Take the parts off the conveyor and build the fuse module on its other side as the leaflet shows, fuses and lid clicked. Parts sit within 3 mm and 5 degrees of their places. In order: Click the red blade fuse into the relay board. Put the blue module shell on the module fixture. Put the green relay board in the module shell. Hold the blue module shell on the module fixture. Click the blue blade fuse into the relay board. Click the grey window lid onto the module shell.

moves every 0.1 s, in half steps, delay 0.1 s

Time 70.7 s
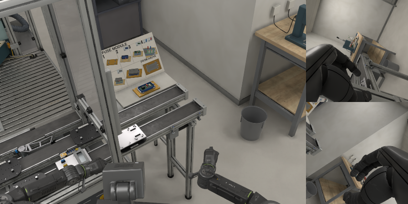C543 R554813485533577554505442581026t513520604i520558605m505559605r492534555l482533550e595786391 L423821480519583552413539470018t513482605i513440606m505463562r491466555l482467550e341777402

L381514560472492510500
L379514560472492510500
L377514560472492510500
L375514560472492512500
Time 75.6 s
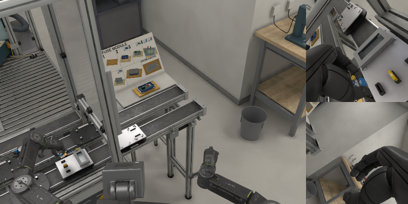C543 R554813485534578554505442581026t513520604i520558605m505559605r492533555l482533550e595786391 L359833514496600506416500446006t513474605i514447606m506462553r492465548l482465543e354784429

L516496490502502502500
L534492483506504504500r500499499
L561486469512508508500
L583482457518512510500e465482445
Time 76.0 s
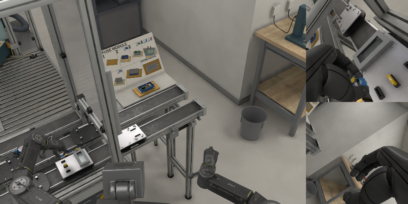C543 R554813485534578554505442581026t513520604i520558605m505559605r492534555l482533550e595786391 L362833513494600508415499447006t513474605i514447606m506462553r492465547l482465543e352784427

L603478448522514510500e465476439
L615478442522516512500
L621476440524516512500
L623478440524518512500
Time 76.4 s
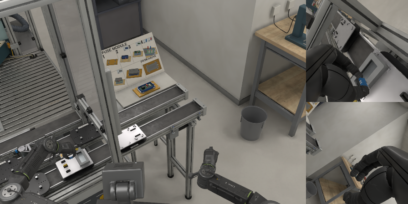C543 R554813485534577554505442581026t513520604i520558605m505559605r492534555l482533550e595786391 L378829505488597520411498454006t513474605i514447606m506462553r492464547l482465543e346781417

L623476440524518512500
L623478440524518512500
L623476440524518512500
L623476440524518512500
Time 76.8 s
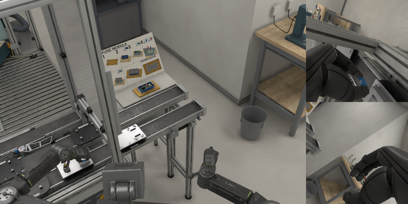C543 R554813485534578554505442581026t513520604i520558605m505559605r492534555l482533550e595786391 L398826497482592535408497462006t513474605i514447606m506462553r492464547l482465543e344779412

L623476442524518512500
L619478442524516512500
L611478446522516512500
L599480452520514510500t503485495
